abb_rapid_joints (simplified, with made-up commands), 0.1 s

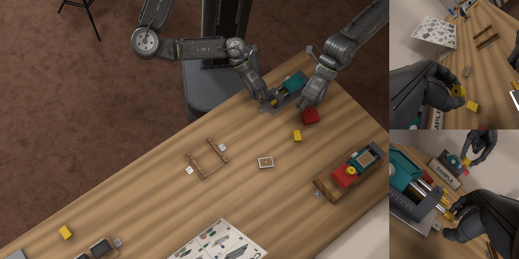R joints 67 33 -93 123 10 -65 76, 472 21 859, 31 17 -94, 82 46 35, 27, tips 13 21 105, 20 63 106, 4 59 106, -8 34 55, -18 33 50. L joints 107 50 -111 107 78 -38 25, 560 130 958, 11 -4 -99, -76 64 -11, 18, tips 13 -25 105, 20 -55 106, 5 -54 106, -8 -36 47, -18 -35 43. Torso joints 666. Base. Camera 1033 -269 1955, -39 4 -92, 10 99 0
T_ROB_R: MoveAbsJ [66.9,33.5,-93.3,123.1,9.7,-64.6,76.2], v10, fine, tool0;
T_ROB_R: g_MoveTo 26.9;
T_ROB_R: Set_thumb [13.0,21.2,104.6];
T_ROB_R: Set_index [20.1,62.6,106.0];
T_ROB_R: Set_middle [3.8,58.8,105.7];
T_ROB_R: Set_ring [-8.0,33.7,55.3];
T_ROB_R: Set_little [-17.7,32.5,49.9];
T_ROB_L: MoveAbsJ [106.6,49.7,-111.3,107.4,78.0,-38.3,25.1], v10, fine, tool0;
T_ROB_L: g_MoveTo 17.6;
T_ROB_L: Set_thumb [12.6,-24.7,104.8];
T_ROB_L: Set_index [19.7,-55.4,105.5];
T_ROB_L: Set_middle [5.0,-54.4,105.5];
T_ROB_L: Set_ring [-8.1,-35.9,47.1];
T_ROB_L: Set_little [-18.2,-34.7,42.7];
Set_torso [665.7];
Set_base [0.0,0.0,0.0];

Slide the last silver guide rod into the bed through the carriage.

T_ROB_R: MoveAbsJ [66.7,32.9,-93.6,123.2,9.8,-64.8,76.1], v50, fine, tool0;
T_ROB_R: g_MoveTo 11.3;
T_ROB_R: Set_thumb [12.9,20.7,104.3];
T_ROB_R: Set_index [19.1,50.1,103.6];
T_ROB_R: Set_middle [5.8,55.8,104.7];
T_ROB_R: Set_little [-17.9,33.1,49.1];
T_ROB_L: MoveAbsJ [106.6,49.8,-111.3,107.5,78.1,-38.3,25.0], v10, fine, tool0;
T_ROB_L: g_MoveTo 2.4;
T_ROB_L: Set_thumb [13.3,-37.7,100.8];
T_ROB_L: Set_index [18.2,-46.8,103.1];
T_ROB_L: Set_middle [5.0,-48.8,103.6];
T_ROB_L: Set_ring [-8.3,-35.2,47.7];
T_ROB_L: Set_little [-17.9,-34.7,42.6];
Set_base [0.1,0.0,0.0];
